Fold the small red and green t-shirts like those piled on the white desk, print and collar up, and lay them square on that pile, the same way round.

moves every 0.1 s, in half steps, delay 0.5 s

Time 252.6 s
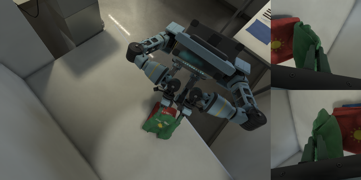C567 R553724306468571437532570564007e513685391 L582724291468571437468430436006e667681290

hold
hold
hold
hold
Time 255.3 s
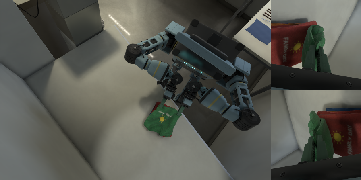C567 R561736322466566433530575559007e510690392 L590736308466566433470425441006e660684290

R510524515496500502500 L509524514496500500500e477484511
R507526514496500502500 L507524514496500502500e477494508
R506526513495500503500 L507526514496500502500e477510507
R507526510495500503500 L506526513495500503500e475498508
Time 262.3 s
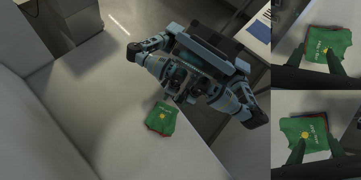C567 R568725337491598483544519588050e512686392 L597725322491598483456481412050e667679290

R454522469505500497500 L498522445505500496500
R451524468505500497500 L498522445505500497496
R451524468505502497500e502508495 L498522444505500497500e514512496
R454524469505500497496 L499524443505500497500
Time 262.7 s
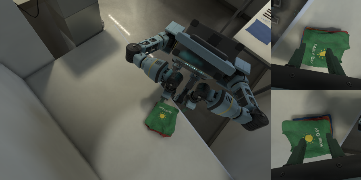C567 R561728332493599487544515589047e510690392 L597728314493599487456485412046e671684288

R456524468505500497500 L498524445505500497500
R459530471506500499500 L497530451505500497500
R464536471506500499500 L496536453505500497500
R467542473505500497500 L495542458504500498497
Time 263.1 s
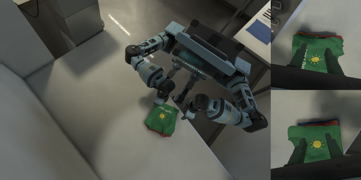C567 R551733324496600491544510589044e510693392 L597733301495600491455490411042e673688287

R473546475504500498500 L495546462504500498500
R478550477504500498500 L494548469504500498500
R482552482504500498500 L494552474504500498500
R487556486 L495556480
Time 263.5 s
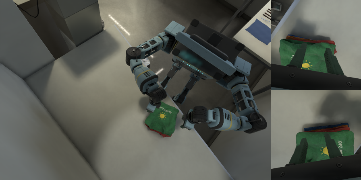C567 R541739317498600496545505589040e512696389 L597739290498600496455495411042e674692286

R491556491e503522496 L496556491e496520500
R496554495e501520497 L498552496
R500548500 L499546498
R503540501 L498542501
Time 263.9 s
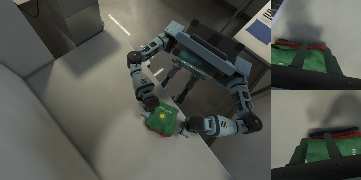C567 R536749312500600500545500589040e514702385 L596749282499600500455499411039e672699286

R502532499 L498532501
R500524500 L500522500
L500510500
hold
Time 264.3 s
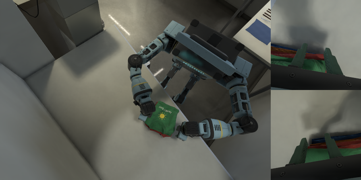C567 R534761310500600500545500589040e515708385 L595762280500600500455500411039e671704286

hold
hold
hold
R504500498 L498500501
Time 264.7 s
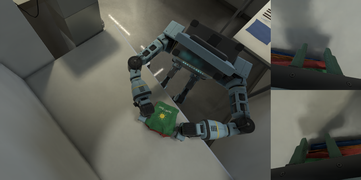C567 R534768310500600500545500589040e515710385 L595768280500600500455500411039e671706286

R506500499 L495500504
R508500498 L492502506
R512498497 L491502509
R515498495 L489502510
R515498495 L487502510
R514500493 L485500510
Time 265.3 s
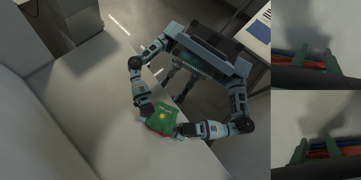C567 R535767310500600500545500589040e515710385 L595768280500600500455500411039e671706286

R516500492 L484500508
R516500492 L486500507e484494503
R516500492 L486500507
R513500494 L486500507
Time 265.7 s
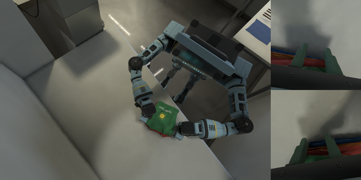C567 R538767309500600500545500589040e516710383 L592768282500600500455500411039e668707286

R511502495 L488502508
R508500494 L491500504
R507500497 L495500503
R504500498
